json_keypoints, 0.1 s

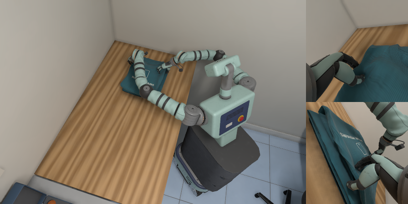R 600 125 856, 13 7 -99, 45 88 12, 44, tips 13 12 104, 18 68 105, 4 69 105. L 770 285 857, -4 -19 -98, -93 -36 10, 23, tips 14 -24 103, 18 -58 104, 4 -63 104. Base. Camera -260 786 2061, 46 -31 -83, -50 -86 5
{"right": {"points": [584.4, 117.0, 974.7, 586.1, 97.3, 852.2, 614.8, 153.5, 860.1], "thumb": [12.8, 12.4, 104.3], "index": [18.0, 68.2, 105.1], "middle": [3.7, 69.1, 105.1]}, "left": {"points": [774.7, 308.0, 974.6, 750.2, 277.0, 859.2, 790.6, 292.5, 854.7], "thumb": [13.9, -24.4, 102.7], "index": [17.8, -57.6, 104.0], "middle": [3.8, -63.4, 103.9]}, "base": [0.0, 0.0, 0.000]}

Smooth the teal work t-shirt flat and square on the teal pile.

{"right": {"points": [585.7, 119.6, 974.0, 589.0, 103.0, 851.9, 614.4, 152.8, 858.8], "thumb": [12.8, 15.4, 104.3], "index": [17.9, 63.5, 104.7], "middle": [3.7, 64.4, 105.0]}, "left": {"points": [772.8, 308.1, 974.0, 755.8, 279.8, 857.8, 781.7, 289.8, 854.9], "thumb": [13.9, -32.6, 101.2], "index": [16.8, -50.6, 102.3], "middle": [3.8, -57.5, 103.2]}, "base": [0.1, -0.1, 0.000]}
